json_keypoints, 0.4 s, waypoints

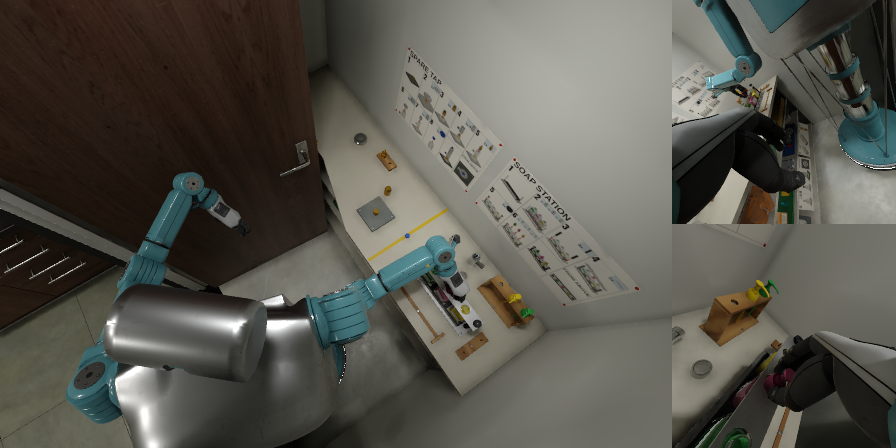R 47 -622 988, -2 -2 -100, -94 -35 3, 18, tips 15 30 124, 24 63 125, 7 63 125. L 431 4 1070, -2 -2 -100, 71 71 -3, 45, tips 16 -17 125, 24 -76 126, 6 -77 126. Base. Camera -44 -221 2169, 34 -8 -94, -28 -96 -2
{"right": {"points": [50.3, -620.3, 1107.5, 65.4, -615.8, 987.0, 29.4, -629.0, 988.1], "thumb": [15.2, 29.8, 123.9], "index": [23.7, 63.5, 125.1], "middle": [6.6, 62.8, 125.1]}, "left": {"points": [434.3, 6.9, 1190.2, 454.3, 26.8, 1069.2, 408.7, -18.7, 1071.4], "thumb": [15.6, -17.1, 124.6], "index": [23.9, -76.4, 125.7], "middle": [6.1, -76.8, 125.7]}, "base": [0.0, 0.0, 0.000]}

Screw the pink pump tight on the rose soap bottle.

{"right": {"points": [51.0, -625.1, 1107.0, 56.6, -628.8, 986.7, 37.3, -616.8, 987.5], "thumb": [17.7, 49.3, 117.9], "index": [22.3, 54.9, 122.6], "middle": [5.9, 54.5, 121.9]}, "left": {"points": [433.8, 6.5, 1190.3, 453.9, 26.7, 1069.4, 408.5, -18.7, 1071.4], "thumb": [15.5, -17.2, 124.6], "index": [23.8, -76.4, 125.6], "middle": [6.2, -76.8, 125.7]}, "base": [0.1, -0.1, 0.000]}
